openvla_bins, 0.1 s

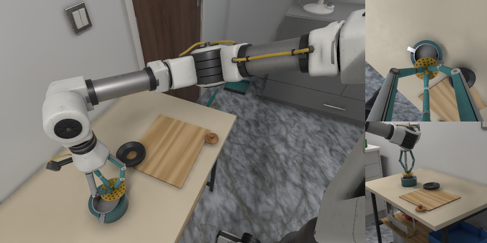R -211 194 620, 6 69 72, 11 -72 69, 8, tips 0 -8 198, 10 5 199, -10 6 199. Camera 680, -5 -69 -72

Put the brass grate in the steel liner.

128 128 128 128 128 128 20 128 128 128 128 128 128 128 128 128
